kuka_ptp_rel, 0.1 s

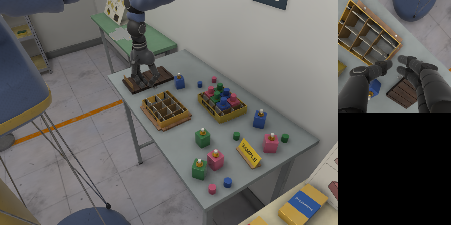R joints 85 15 -113 107 -70 -12 69, 611 35 114, 1 -2 -100, -37 93 -2, 11, tips 0 -17 176, 15 16 178, -15 16 178. Torso joints 888. Base. Camera 39 -762 748, 50 58 -65, 71 -70 -8

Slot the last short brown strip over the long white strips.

PTP_REL {A1 0.28, A2 -1.39, A3 -0.31, A4 -1.08, A5 0.46, A6 0.98, A7 -3.60}
GRIP(10.8)
